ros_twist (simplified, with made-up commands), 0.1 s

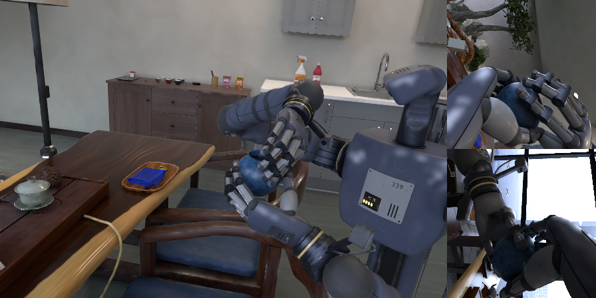R 575 -38 1121, 76 -19 -62, 40 89 21, 95, tips 15 -8 124, 21 102 126, 4 102 126, -13 103 122, -28 100 105. L 575 -38 1124, -41 -76 51, -88 47 0, 71, tips 15 -5 124, 21 -91 126, 4 -92 125, -12 -88 122, -27 -88 109. Camera 980 335 1352, -61 -72 -34, -78 62 7

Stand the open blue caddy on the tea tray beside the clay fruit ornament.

right_twist: {linear: {x: 0.000, y: 0.000, z: 0.000}, angular: {x: 0.00, y: 0.00, z: 0.00}}
right_gripper: {position: 0.091}
right_thumb: {thumb_x: -0.002, thumb_y: 0.052, thumb_z: -0.001}
right_index: {index_x: 0.000, index_y: -0.026, index_z: 0.001}
right_middle: {middle_x: 0.000, middle_y: -0.038, middle_z: 0.000}
right_ring: {ring_x: 0.001, ring_y: -0.041, ring_z: 0.001}
right_little: {little_x: 0.005, little_y: -0.069, little_z: 0.031}
left_twist: {linear: {x: 0.000, y: 0.000, z: 0.000}, angular: {x: 0.00, y: 0.00, z: 0.00}}
left_gripper: {position: 0.057}
left_thumb: {thumb_x: 0.000, thumb_y: 0.000, thumb_z: 0.000}
left_index: {index_x: 0.000, index_y: 0.000, index_z: 0.000}
left_middle: {middle_x: 0.000, middle_y: 0.000, middle_z: 0.000}
left_ring: {ring_x: 0.000, ring_y: 0.000, ring_z: 0.000}
left_little: {little_x: 0.000, little_y: 0.000, little_z: 0.000}
